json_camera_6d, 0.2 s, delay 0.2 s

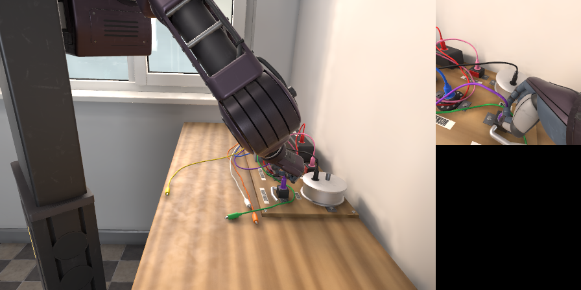R 186 87 770, 0 68 73, 100 5 -5, 0, tips 15 29 88, 17 40 89, 5 37 53, -8 36 47, -18 35 43. Base. Camera 420, 3 -93 -36
{"arm": {"position": [0.186, 0.087, 0.770], "rotation": [0.075, -0.733, 0.676, 0.997, 0.054, -0.052], "gripper": 0.000, "thumb": [0.015, 0.029, 0.088], "index": [0.017, 0.040, 0.089], "middle": [0.005, 0.037, 0.053], "ring": [-0.008, 0.036, 0.047], "little": [-0.018, 0.035, 0.043]}, "base": [0.000, 0.000, 0.000]}

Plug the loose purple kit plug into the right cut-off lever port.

{"arm": {"position": [0.185, 0.092, 0.771], "rotation": [0.076, -0.729, 0.680, 0.997, 0.054, -0.054], "gripper": 0.000, "thumb": [0.016, 0.043, 0.084], "index": [0.019, 0.029, 0.083], "middle": [0.005, 0.037, 0.053], "ring": [-0.008, 0.035, 0.048], "little": [-0.018, 0.035, 0.043]}, "base": [0.000, 0.000, 0.000]}
